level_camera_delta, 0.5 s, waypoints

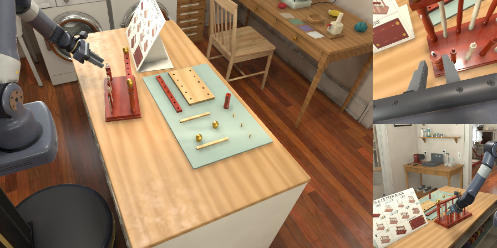R -355 768 1136, 71 69 15, 21 -1 -98, 30. Base. Camera 891, 3 71 70, 100 -4 0

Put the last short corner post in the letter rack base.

R562422478499496502505 B500500500
